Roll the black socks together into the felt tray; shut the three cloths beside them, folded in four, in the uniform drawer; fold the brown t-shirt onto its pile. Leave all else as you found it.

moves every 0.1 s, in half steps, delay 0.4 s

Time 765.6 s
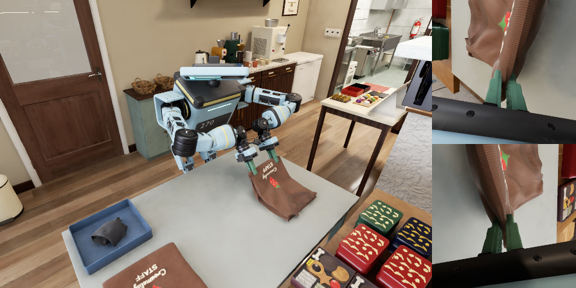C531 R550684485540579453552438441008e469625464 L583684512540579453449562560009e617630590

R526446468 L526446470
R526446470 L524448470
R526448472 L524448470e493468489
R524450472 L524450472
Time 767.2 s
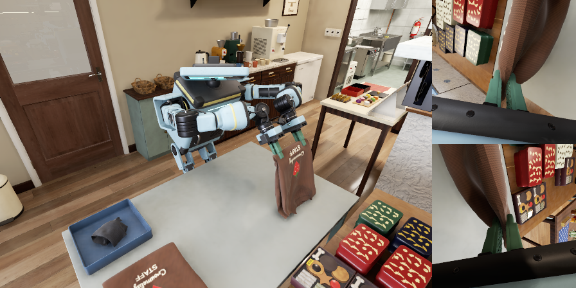C531 R571642461542577452550436442008e473606468 L604642488542576451450564558009e613611584

R508460479494500496500 L505460480494500496500
R504460478496500496500 L503462480494500496500
R500464478496500496500e498482504 L500464480496500496500
R498468480494500496500 L498468480496500496500
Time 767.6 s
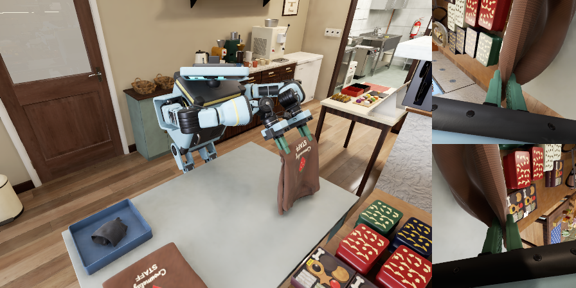C531 R575633456544574449548433444008e476602470 L608632483544574449452568556009e610605581

R493476481 L493476483496500498500
R491484483498500498500 L491482485496500498500
R487492483498500498500 L485490485496500498500
R483496483 L483494483
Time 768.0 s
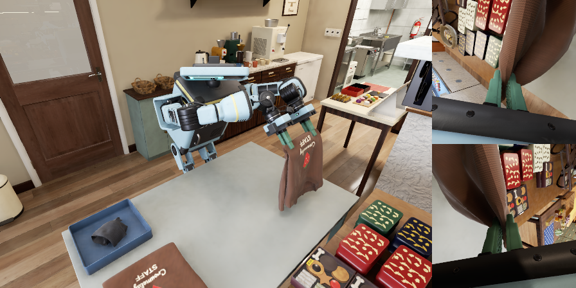C531 R576625452546571447547430446008e475599470 L608625479546571447454570554009e608603579

R479496480498500498500 L479496482498500498500
R478496478 L475498480
R474498476 L472498478498500498500
R470498476498500498500 L470498474
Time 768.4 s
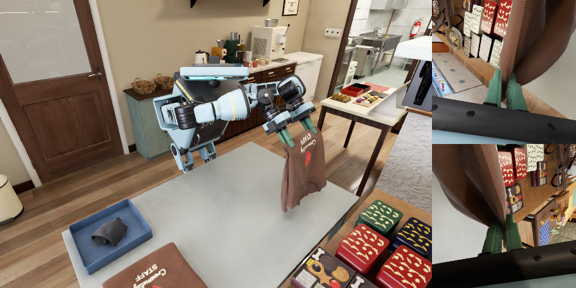C531 R574621448547569446545428447008e473598470 L606621475547569445455572553009e606602576

R468498474 L468498474e474492474
R468498472 L468498474498500498500e472488474
R468498472498502500500 L468498474
R468498474e468498494 L468500474
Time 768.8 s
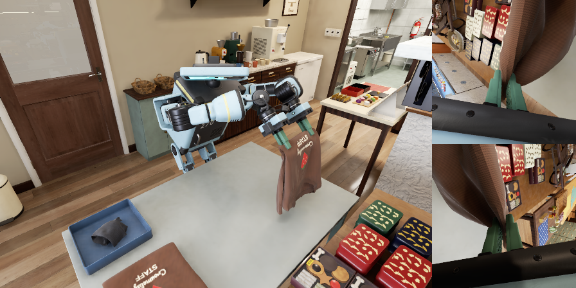C531 R568621443548569445545427448008e465600467 L600620470548568444456573552009e600601570

R472498476 L470498476498500500500
R474498476 L472498478
R474500478 L474498478
R477500480498500498500 L477498480
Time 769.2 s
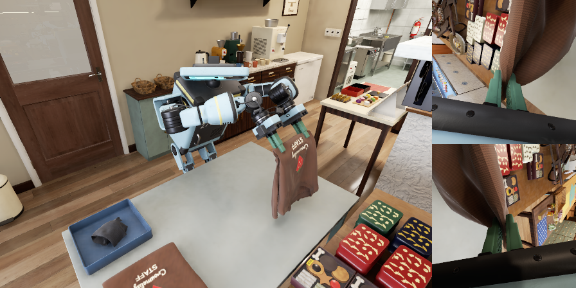C531 R562620437548568444544426449008e460601465 L594620465548568444456574552009e596600565

R481500485 L481500485498500498500
R487498489 L487500489
R494498494 L492500495
hold
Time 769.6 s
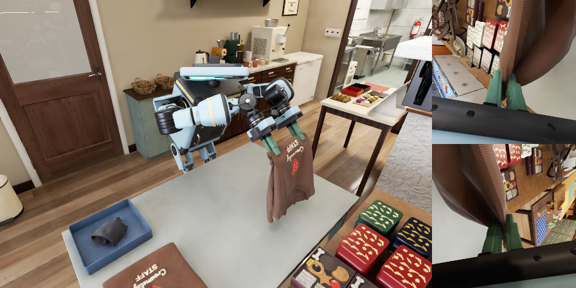C531 R556620432548568444544426449008e454601464 L588620460548567444456574551009e590599560

R500500500
hold
hold
hold
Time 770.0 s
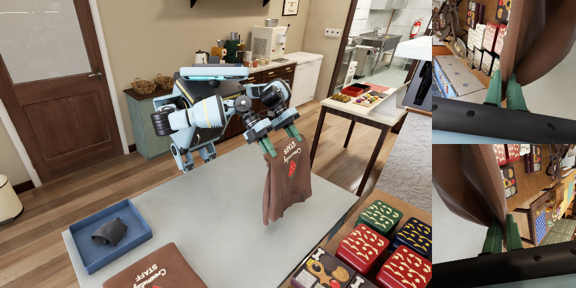C531 R553620429548567444543426449008e451602463 L585620457549567444457574551009e587600558

hold
hold
hold
hold
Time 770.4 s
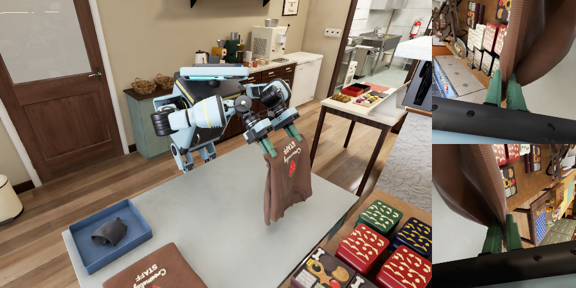C531 R553620429548567443543426449008e451602463 L584620457549567444457574551009e587600558

R502492498 L502492498
R502484496 L504482496
R504476496498500498500 L502476496498500498500
R504472496496500498500 L502472496496500498500
R504470494496500498500 L504470494496500498500
R504472494 L506472494
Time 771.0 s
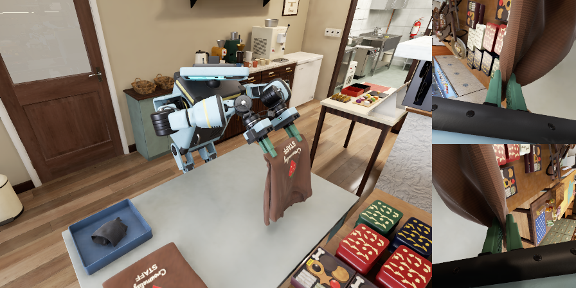C531 R553619429548567443543426449008e452601463 L585619457549567444456574551009e586599557

R502478496498500498500 L504478494498500498500
R502482498 L502482496
R502490498498500498500 L500490498498500498500
L500496500
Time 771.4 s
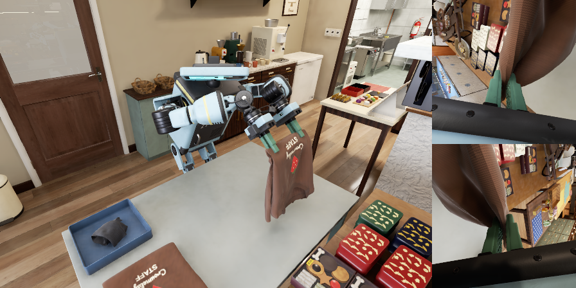C531 R554614428549565442543424450008e453600464 L586614456549565443457576550009e585597557

R500500500
hold
hold
hold
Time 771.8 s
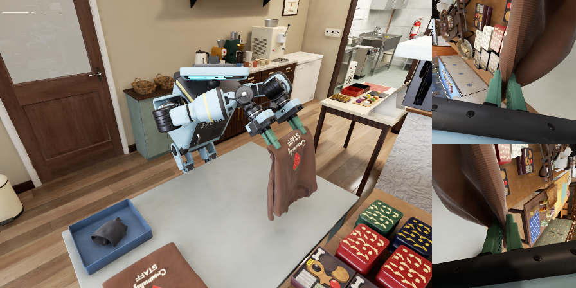C531 R554610428550564442542423451008e454599464 L586610455550565442458576549009e583596557

B500499500
B500496500
B500494500
B500492500
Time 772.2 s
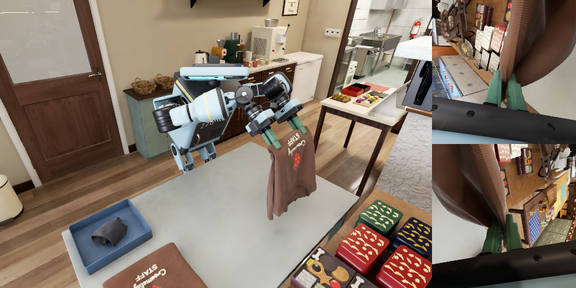C531 R554610428550564442542423451008e453599464 L586610455550564442458577549009e583596557

B500489500
B500487500
B501485500
B501482500
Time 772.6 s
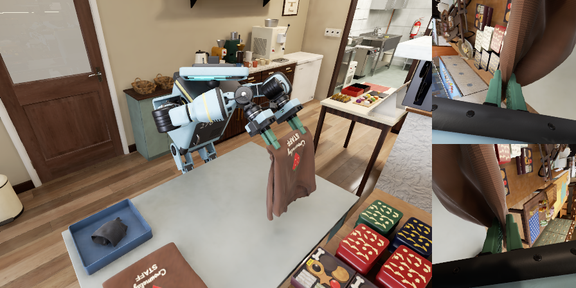C531 R553610426550564442542423451008e452599463 L585610454550564442458577549009e582596555

B500480500
B500478500
B501477499
B501475499
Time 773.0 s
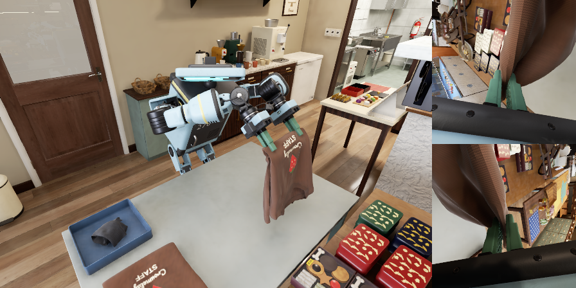C531 R548610423550564442542423451008e447599458 L580610450550564442458577549009e576596551

B501473500
B501471500
B500470500
B500468500
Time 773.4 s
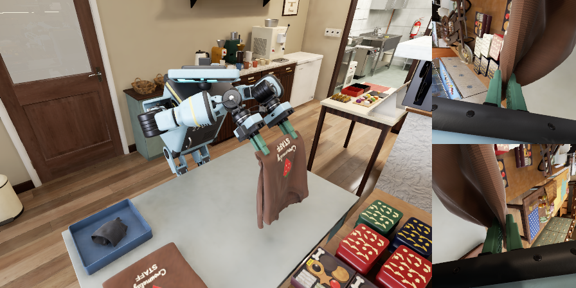C531 R540610416550564442542423451008e439599452 L572610443550564442458577549009e569596544

B501467500
B501466500
B501464500
B501463500
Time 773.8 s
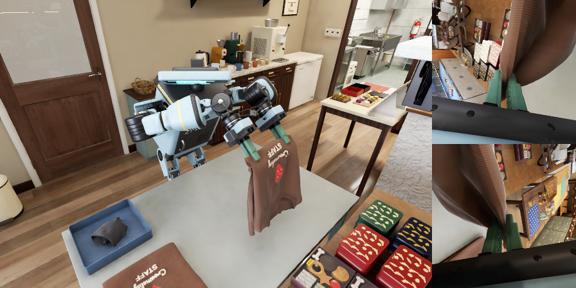C531 R530610408550564442542423451008e428599443 L563610435550564442458576549009e558596536

L498498500 B501463499
B501462499
B501461500
B501461500
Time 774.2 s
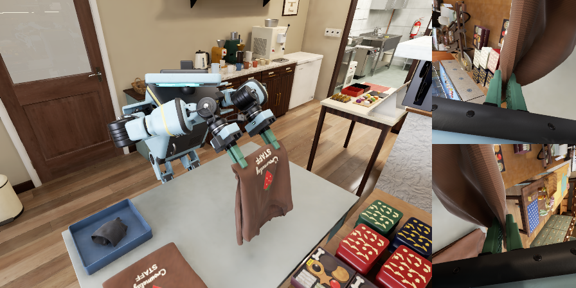C531 R520610399550564442542423451008e419599436 L552610426550564442458576549009e549596528

B501461500
B501460500
B501460500
B501461499
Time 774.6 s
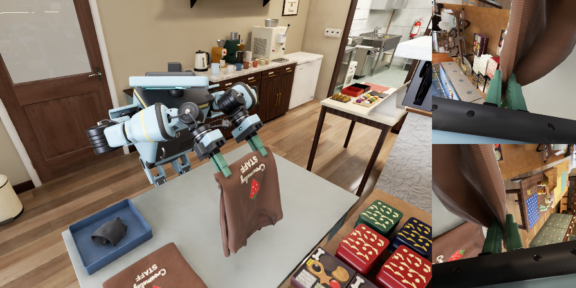C531 R505610386550564442542423451008e403599422 L538610414550564442458577549009e533596514

B501461499
B501461500
B501462500
B501463500
